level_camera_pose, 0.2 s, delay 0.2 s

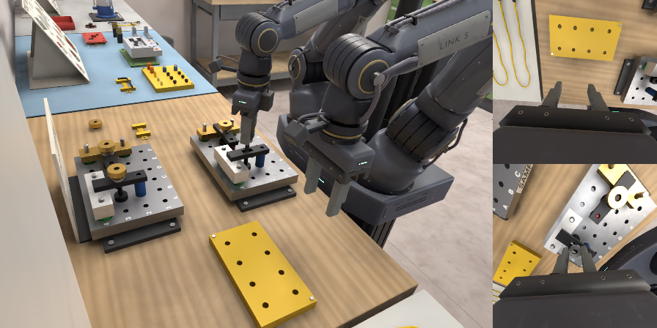R 36 402 687, 0 100 0, 33 0 94, 23. L 156 367 444, 0 100 0, -46 0 89, 50. Base. Camera 540, 5 57 82, 100 -8 0
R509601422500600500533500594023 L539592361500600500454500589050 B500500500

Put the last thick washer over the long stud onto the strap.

R510603422500600500533500594000
